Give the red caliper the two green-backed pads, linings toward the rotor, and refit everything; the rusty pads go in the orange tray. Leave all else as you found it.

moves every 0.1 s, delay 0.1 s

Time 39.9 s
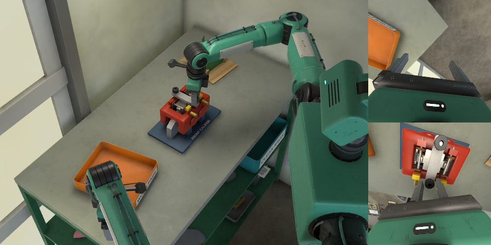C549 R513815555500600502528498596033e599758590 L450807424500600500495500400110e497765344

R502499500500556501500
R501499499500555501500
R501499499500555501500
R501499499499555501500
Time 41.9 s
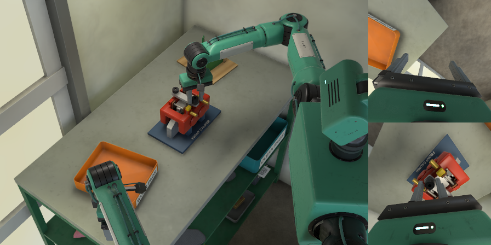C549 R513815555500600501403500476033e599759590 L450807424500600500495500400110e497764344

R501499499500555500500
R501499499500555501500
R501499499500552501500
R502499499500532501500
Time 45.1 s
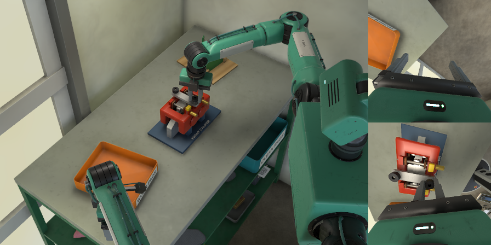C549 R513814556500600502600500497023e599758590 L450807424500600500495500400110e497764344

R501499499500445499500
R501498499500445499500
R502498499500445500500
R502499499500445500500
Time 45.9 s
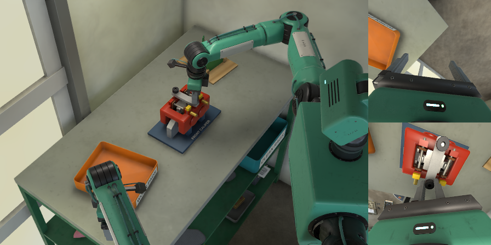C549 R513814555501600502493498600023e598758590 L450807424500600500495500400110e497764344

R502499499500489500500
R502498499
hold
hold
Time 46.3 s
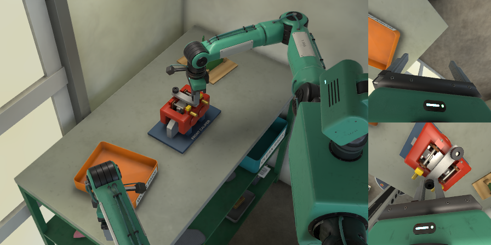C549 R513814556501600502474499597023e599758590 L450807424500600500495500400110e497764344

R501496499
R501493499
R502491499
R503490498
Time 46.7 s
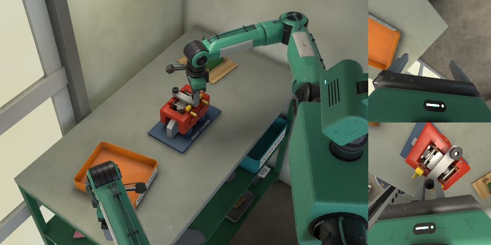C549 R513813555501600502475499597023e598758590 L450807424500600500495500400110e497764344

R509488492
R514486487500504500500
R512490490500522500500
R505495496500541501500
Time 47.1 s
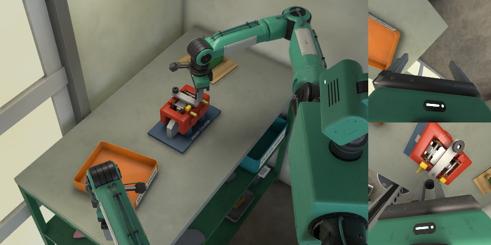C549 R517807552501600502489498599023e601752590 L451807424500600500495500400110e497764344

R501499499500550501500
R501499500500552501500
R501499499500552501500
R502499499500552501500
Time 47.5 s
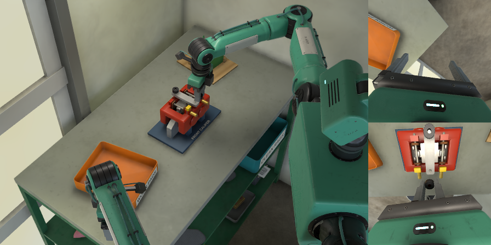C549 R516808552500600502561498579023e601751590 L450808424500600500495500400110e497764344

R502499499500552501500
R502499499499553501500
R501499499499553501500
R501498499500552500500
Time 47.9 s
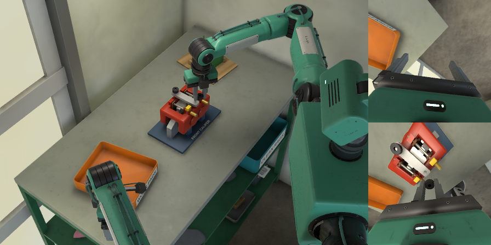C549 R517808552500600502599500512023e601750590 L450807424500600500495500400110e497764344

R501498499500552500500
R502499499500552501500
R502499499500552501500
R502499499500552501500
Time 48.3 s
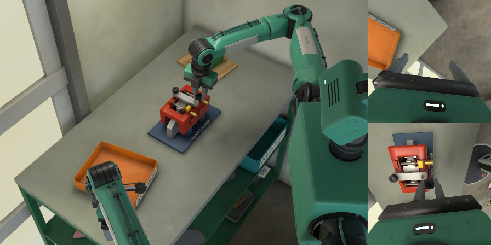C549 R517808552500600502579501438023e601751590 L450807424500600500495500400110e497764344

R501499500500553501500
R501499500499553501500
R501498499499552501500
R504498497500550500500
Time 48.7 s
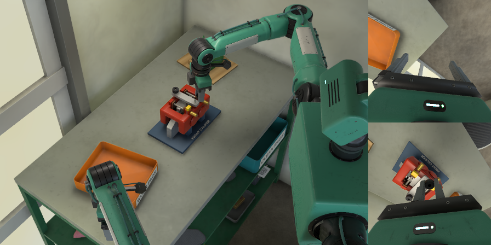C549 R516808552500600502520502402023e601751590 L450807424500600500495500400110e497764344

R516496485500538500500
R527497474500526501500
R527511475500521501500
R519528482499519500500
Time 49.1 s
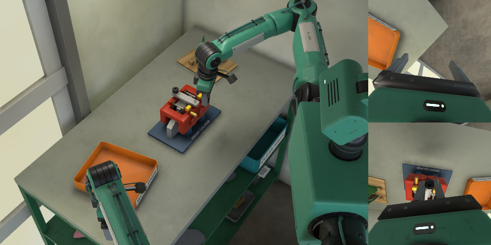C549 R525809544500600503465502406023e604741590 L451807424500600500495500400110e497764344

R512540489499519500500
R509545493500518500500
R508546493500511500500
R508545492
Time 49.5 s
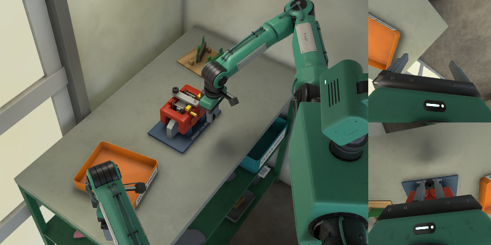C549 R529826541501600502444502417023e603745590 L450808424500600500495500400110e497764344

R508545492
R507544494
R505539496
R502531498
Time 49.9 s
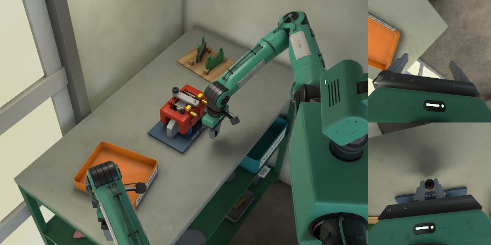C549 R531848538501600501443502418023e600761590 L450807424500600500495500400110e497764344

R501520499
R501510499
R501504499
hold
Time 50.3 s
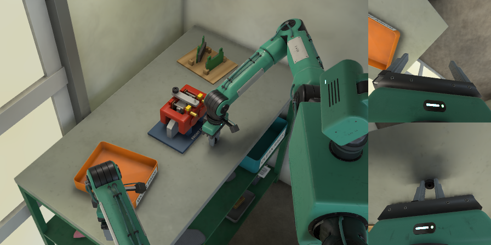C549 R531854538500600502443502418023e600765589 L451807424500600500495500400110e497764344

hold
hold
R501501499500500500514 L501499499
hold
hold
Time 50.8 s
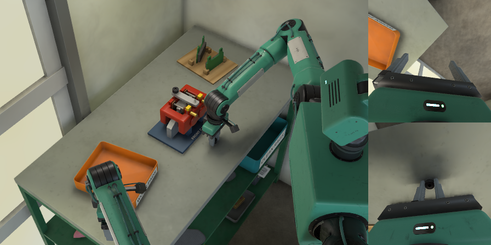C549 R531854538500600502443502418032e600765589 L451807424500600500495500400110e497764344

hold
hold
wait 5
R500499500
hold
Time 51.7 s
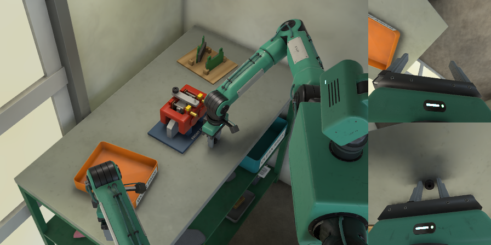C549 R531854538500600502443502418037e600766589 L451807424500600500495500400110e497764344

hold
hold
R501490499
R501480499
R500467500
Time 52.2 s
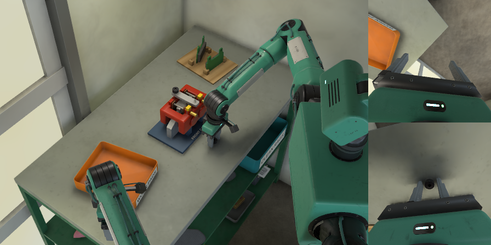C549 R531851538500600502443501418037e600763590 L451807424500600500495500400110e497764344

R497457502
R492453506
R488453510
R486454512
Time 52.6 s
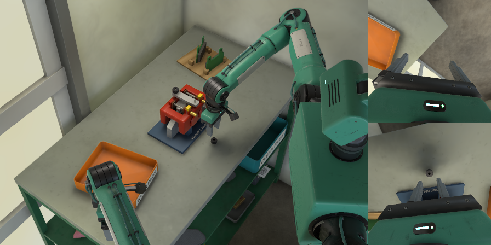C549 R528834540500600502443502418037e601751590 L451807424500600500495500400110e497764344

R486455512
R485457513
R482461515
R477472519
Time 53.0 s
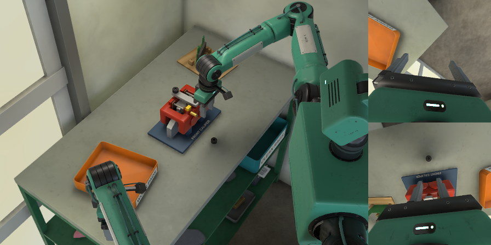C549 R522817545500600502443502418037e602748590 L451807424500600500495500400110e497764344

R472483523
R467493527
R465498529
R465500529
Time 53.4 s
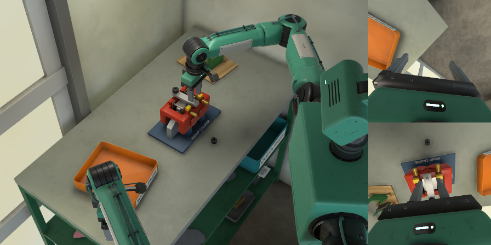C549 R508808557501600501443501418037e592768589 L451807424500600500495500400110e497764344

R467501526
R475501519
R485501512
R494500506
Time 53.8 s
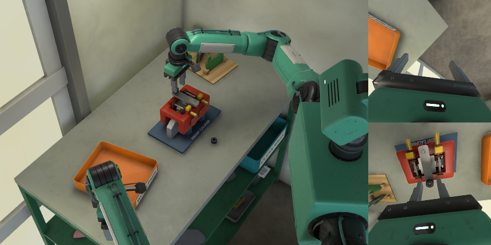C549 R495809567501600501443501418037e583776585 L450807424500600500495500400110e497764344

hold
R501499500
hold
hold
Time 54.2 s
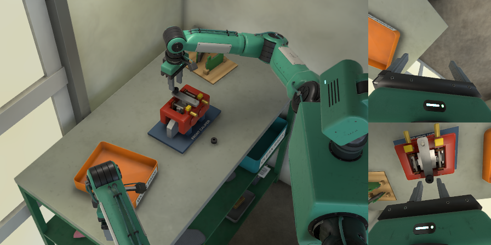C549 R494809569500600502443502418037e582777585 L451807424500600500495500400110e497764344

hold
hold
R501506499
R501513499499501500500
R501514499
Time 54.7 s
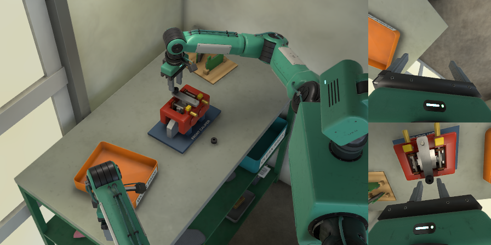C549 R494812569500600501443501418037e583777585 L451807424500600500495500400110e497764344

R501511499500504500495
R501506499500522500500
R501501499500543500500
R501498499500552501500
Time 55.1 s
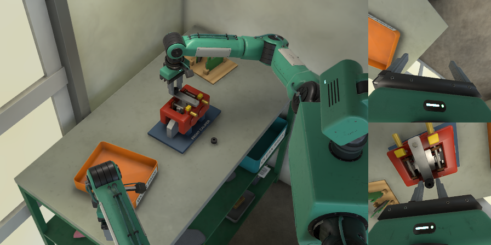C549 R494815569501600501419501441032e583779585 L451807424500600500495500400110e497764344

R501499498500554501500e497505498
R501499499500554500500e497498500
R501498499500554500500
R501498499500554501500
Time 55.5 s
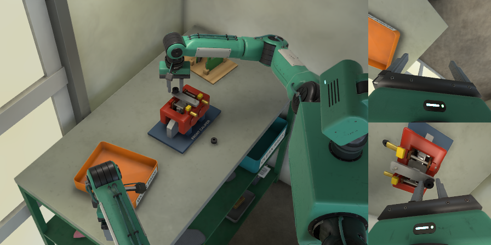C549 R494815569501600501402500519032e583779585 L451807424500600500495500400110e497764344

R502499498500554501500
R502499499500554500500
R501499499500550500500e496507497
R501499499500531500500
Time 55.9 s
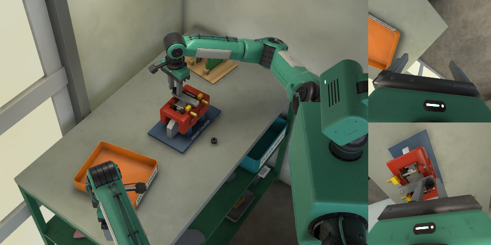C549 R494815569500600501445500583032e583782584 L451807424500600500495500400110e497764344

R501499499500511500500
hold
R501498499501500500468
hold
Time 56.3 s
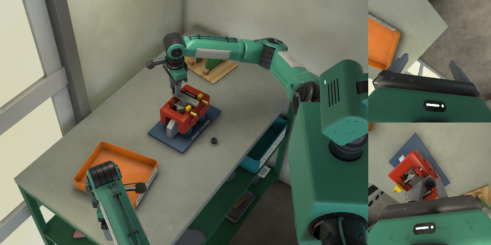C549 R494815569501600501453499588028e582782584 L451807424500600500495500400110e497764344

hold
R501499499
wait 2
R501499499500476500500
R501499499500453500500
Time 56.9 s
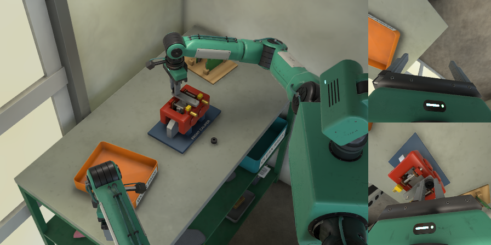C549 R494815569501600501453499588023e582782584 L451807424500600500495500400110e497764344

R501499499500446500500
R501499499500445500500
R501499500500445500500
R501499500500445500500
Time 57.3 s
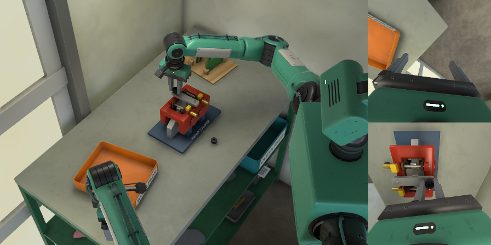C549 R494815568500600501402500522023e583779585 L451807424500600500495500400110e497764344

R501499500501444500500
R500499500501445500500
R500499500501445500500
R500499500501445500500
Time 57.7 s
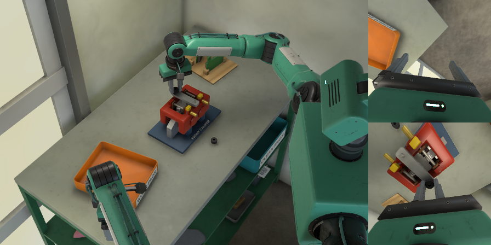C549 R494815568500600501413500451023e584777586 L451807424500600500495500400110e497764344

R500499500501445500500
R500499500501445500500
R499498499501445500500
R499498499501445500500
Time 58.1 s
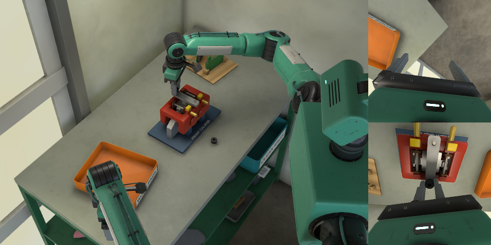C549 R494815569500600500478500403023e584775586 L451807424500600500495500400110e497764344

R499498499501444500500
R499498499501444500500
R499498499501445500500
R499498498500445501500
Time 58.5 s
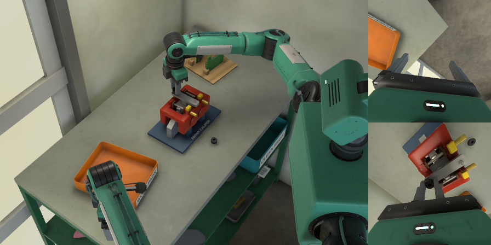C549 R494815569501600501566500425023e584773586 L451807424500600500495500400110e497764344

R499498498500445501500
R500498498500444500500
R500498498500444500500
R500498498500445500500
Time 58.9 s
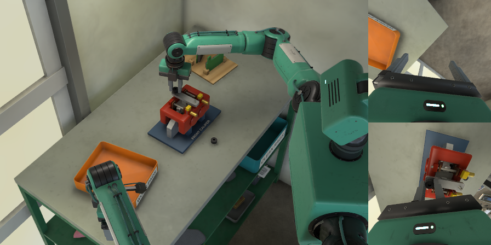C549 R494815569501600501599499488023e584772587 L451807424500600500495500400110e497764344

R500498498500445500500
R500498498500445500500
R500498498500444500500
R500498498500445500500
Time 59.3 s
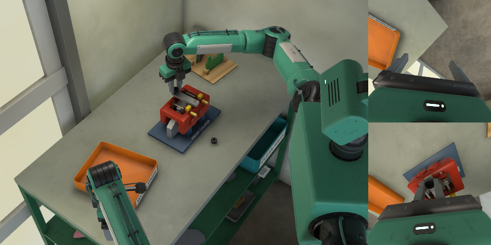C549 R494815569500600501576499565023e584771587 L451807424500600500495500400110e497764344

R501498498501445500500
R501498498501449500500
R501498498501468499500
R501498499501488500500
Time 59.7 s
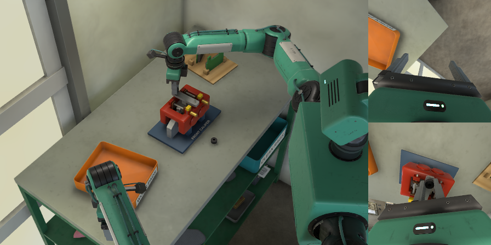C549 R494815569500600500499500600023e584770587 L450807424500600500495500400110e497764344

hold
hold
R501498499501501500510
hold
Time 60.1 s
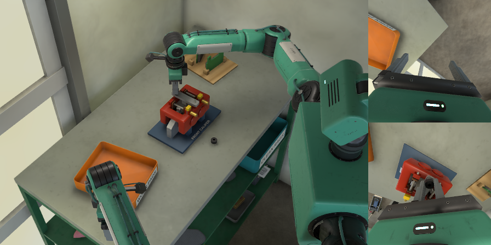C549 R494815569500600500494500600023e584770587 L450807424500600500495500400110e497764344

hold
hold
R501499499500504500500
R501499499500523500500
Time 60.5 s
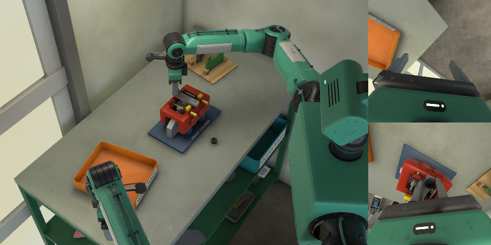C549 R494815569500600501495499600033e584770587 L451807424500600500495500400110e497764344

R501499499500544500500
R501499499500553501500
R501499499500555501500e499500500
R502499499500555500500
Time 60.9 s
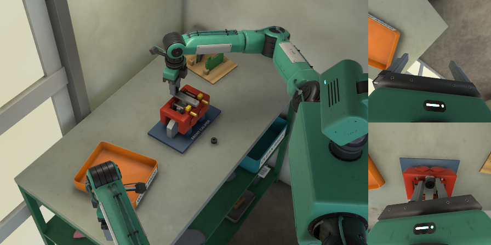C549 R494815569500600501556499583033e584771587 L450807424500600500495500400110e497765344

R501498499500555500500
R501499499500555500500
R501499499500556500500
R501499499500555501500
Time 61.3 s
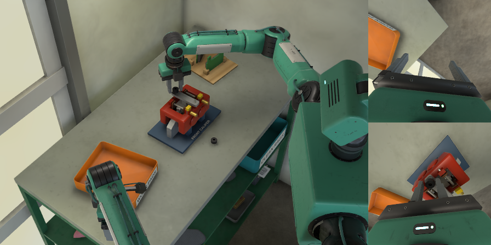C549 R494815569501600501599499514033e584772587 L451807424500600500495500400110e497765344

R501498499500555501500
R502499499500556500500
R502499499500555500500
R501499499500555500500
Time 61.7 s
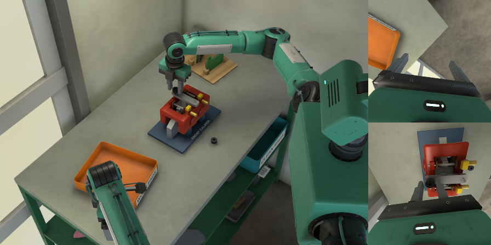C549 R494815569500600501583500444033e584772587 L451807424500600500495500400110e497765344

R501499499500555500500
R501499499500556500500
R501499499500556501500
R501499499500555501500
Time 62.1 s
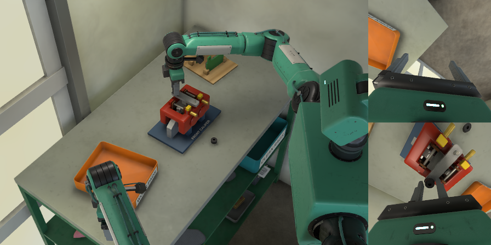C549 R494815569501600501503501400033e584775586 L451807424500600500495500400110e497765344

R501498499500555500500
R502499499500555500500
R501499499500555501500
R501499498500555501500
